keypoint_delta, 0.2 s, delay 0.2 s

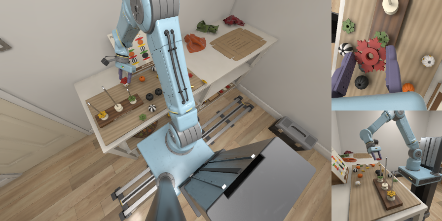R -253 473 457, -25 84 -48, -89 0 46, 47. Camera 702, 0 89 46, 100 0 0

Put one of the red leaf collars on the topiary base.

R462444448488499504503499499
